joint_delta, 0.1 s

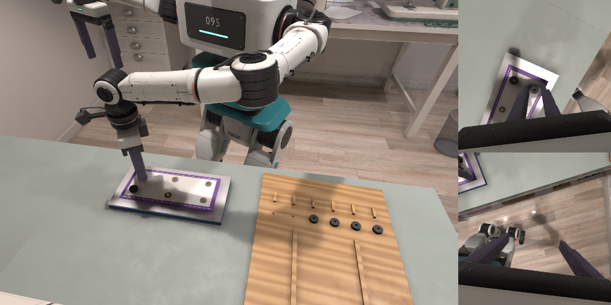R joints 118 80 -88 129 -67 109 -127, 299 -329 230, 0 0 -100, 0 -100 0, 128. L joints 92 7 -99 77 -86 82 37, 479 -16 49, 0 0 -100, -55 -84 0, 29. Torso joints 321. Base. Camera 766 479 587, -61 -42 -67, -57 82 0

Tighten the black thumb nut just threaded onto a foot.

L502500497501502497770500 B500500500
